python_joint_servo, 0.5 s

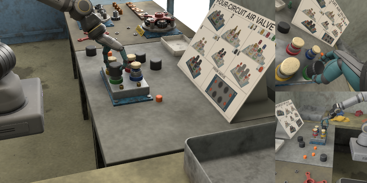R joints 27 -8 28 127 -31 34 59, 439 -36 102, -2 1 -100, 82 -57 -2, 39, tips 12 13 104, 20 65 105, 5 65 105. Torso joints 510. Base. Camera 253 -1029 562, 22 84 -49, 96 -27 -2
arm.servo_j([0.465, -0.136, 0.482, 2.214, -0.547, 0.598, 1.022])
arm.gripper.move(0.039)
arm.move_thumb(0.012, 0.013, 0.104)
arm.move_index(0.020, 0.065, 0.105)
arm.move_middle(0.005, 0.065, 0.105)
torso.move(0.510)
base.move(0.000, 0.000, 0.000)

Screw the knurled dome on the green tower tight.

arm.servo_j([0.346, 0.338, 0.607, 1.731, -0.733, 1.532, 2.267])
arm.gripper.move(0.024)
arm.move_thumb(0.015, 0.032, 0.101)
arm.move_index(0.019, 0.055, 0.104)
arm.move_middle(0.005, 0.054, 0.103)
